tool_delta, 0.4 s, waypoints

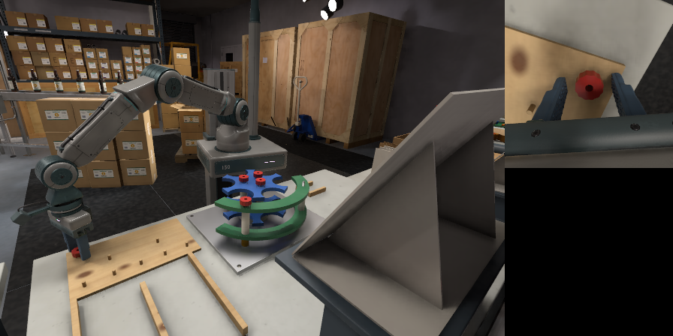R -450 452 545, 0 100 0, -86 0 50, 52. Base. Camera 470, 1 36 93, 100 -2 0

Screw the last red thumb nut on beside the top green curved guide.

R500500501500500500449 B500500500
